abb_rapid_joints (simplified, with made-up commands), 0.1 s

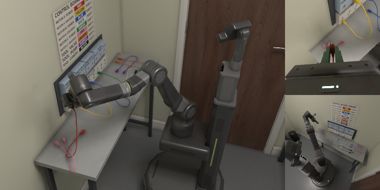R joints -57 43 35 -35 101 90, 538 415 278, 46 -33 -83, -63 -78 -4, 13. Torso joints 274. Base. Camera -84 1382 1177, 22 -77 -60, -96 -29 1
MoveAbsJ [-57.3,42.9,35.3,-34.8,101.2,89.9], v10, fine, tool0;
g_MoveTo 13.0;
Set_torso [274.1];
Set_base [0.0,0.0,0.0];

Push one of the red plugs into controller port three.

MoveAbsJ [-58.0,42.7,28.2,-38.0,98.7,71.1], v400, fine, tool0;
g_MoveTo 0.0;
Set_base [0.1,0.2,0.0];
